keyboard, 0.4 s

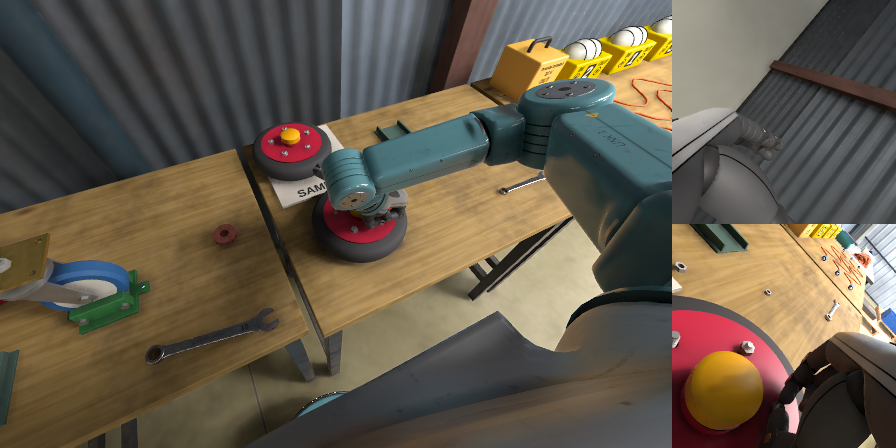R 100 481 353, 0 100 0, 86 0 51, 0, tips 18 35 106, 19 59 108, 7 43 70. L -552 -96 73, -35 -2 94, 91 26 34, 96, tips 15 12 123, 21 -106 124, 4 -106 125. Base. Head -25 54. Camera 535, 0 81 59, 100 0 0

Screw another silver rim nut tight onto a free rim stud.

R> w2 q33 z3 thumb -1 -7 3 index -2 7 3
